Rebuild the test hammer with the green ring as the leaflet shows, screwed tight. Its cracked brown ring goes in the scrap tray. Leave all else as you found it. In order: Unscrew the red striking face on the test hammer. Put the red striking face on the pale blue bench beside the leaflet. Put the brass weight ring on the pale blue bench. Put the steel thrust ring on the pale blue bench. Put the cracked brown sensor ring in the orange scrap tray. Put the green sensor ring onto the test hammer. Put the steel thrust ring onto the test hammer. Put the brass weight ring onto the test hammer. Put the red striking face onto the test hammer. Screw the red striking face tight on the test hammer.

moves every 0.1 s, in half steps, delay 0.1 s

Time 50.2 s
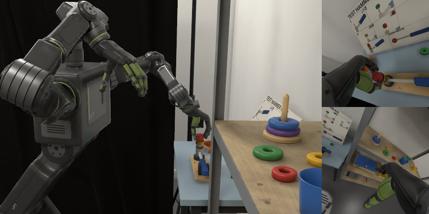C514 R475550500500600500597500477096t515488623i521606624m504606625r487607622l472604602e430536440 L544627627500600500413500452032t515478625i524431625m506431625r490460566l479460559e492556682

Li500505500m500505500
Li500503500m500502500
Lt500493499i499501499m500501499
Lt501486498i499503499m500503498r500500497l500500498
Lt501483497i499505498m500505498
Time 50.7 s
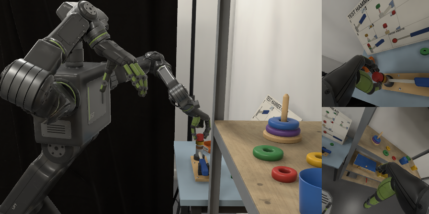C514 R475550500500600500597500477096t515488623i521606624m504606625r487607622l472604602e430536440 L544627627500600500413500451028t515478624i524436625m506435625r490460566l479460559e492556682

L497498499500476500500i499506498r500500497l500500497
L498498501500434500500i499507498m500507498r500500497
L498498501500408500500r500500497l501499498
L498498501500398500500r500500497l501499498
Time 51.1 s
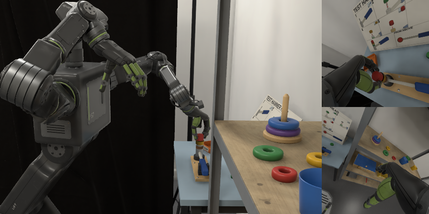C514 R474550501500600500597500477096t515488623i521606624m504606625r487607622l472604602e430536440 L543627627500600500426500433025t515475624i524435625m506435625r490460562l479460556e497555677

L498498501500396500500r500500497l500499498e552502437
L497498499501398502500e542490441
L497498499499396503500t502486497r500499497l500500498e532480447
L498498501498396501500e525484455
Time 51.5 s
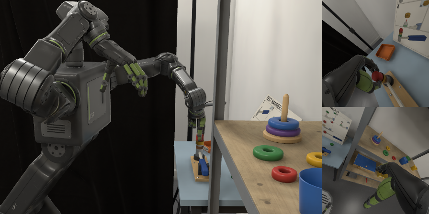C514 R475550500500600500597500477096t515488623i521606624m504606625r487607622l472604602e430535440 L543627627500600500494500400025t514475624i524435625m506435625r490460559l479459553e508555664

L498498501500398500500
L498498501500398500500t503486497m500507497r499499499l500499499
L498498501500398500500
L498498501500398500500
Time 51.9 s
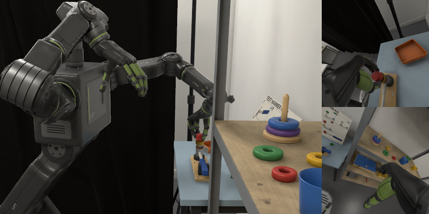C514 R475550500500600500597500477096t515488623i521606624m504606625r487607622l472604602e430536440 L543627627500600500566500425025t515475624i524435625m506435625r490459557l479459552e512555658

L498498501500398500500e493510514
L498498501499396498500
L498496501499398498500
L497498502500400500500
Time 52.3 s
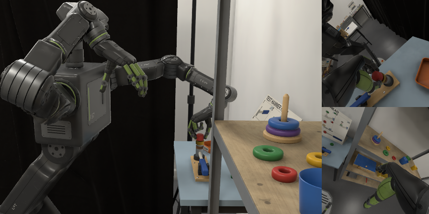C514 R475550500500600500597500477096t515488623i521606624m504606625r487607622l472604602e430536440 L543627627500600500600500494025t515475624i524435625m506435625r490458556l478458551e510558661

L499498503500398500500
L498498501499398498500
L497498502499398498500
L498498504499398498500
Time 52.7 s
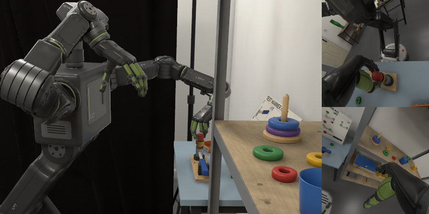C514 R475550500500600500597500477096t515488623i521606624m504606625r487607622l472604602e430536440 L543627626499600500575500566025t515475624i524435625m506435625r490458556l478458551e502560673

L498498504499398498500
L497498502502398499500
L497496499499422498500
L496490501499464498500
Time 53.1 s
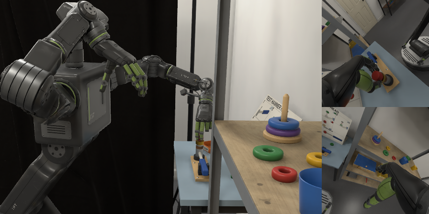C514 R475550500500600500597500477096t515488623i521606624m504606625r487607622l472604602e430536440 L543627627499600501507499600025t516474624i524434625m506435625r490458556l478458551e486561686

hold
L499496498
hold
Lt500487497i499508498r500499499
